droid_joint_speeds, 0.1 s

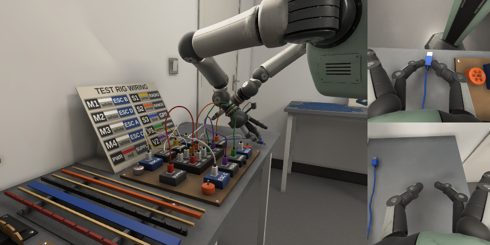R joints 98 19 -131 90 -15 -26 -147, 712 -16 79, 67 33 -66, 50 -87 6, 23, tips 0 -21 145, 23 103 129, 0 20 147, -23 103 129. L joints 85 19 -112 83 -59 43 95, 405 -1 36, -60 -39 -70, -49 87 -7, 10, tips 0 13 143, 23 -102 129, 0 -15 146, -23 -103 129. Torso joints 722. Base. Camera -269 751 317, 84 -49 -21, -50 -86 0

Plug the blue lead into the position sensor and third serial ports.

[-0.11, 0.10, -0.13, -0.24, 0.43, 0.16, -0.28, 0.82, 0.000, 0.000, 0.000, 0.000, 0.000, 0.000, 0.000, 0.000, 0.000, 0.000, 0.000, 0.000, 0.28, -0.04, 0.08, 0.86, 0.11, -1.08, 0.87, 1.00, 0.000, 0.000, 0.000, 0.000, 0.000, 0.000, 0.000, 0.000, 0.000, 0.000, 0.000, 0.000, 0.003, 0.000, 0.000, 0.00]
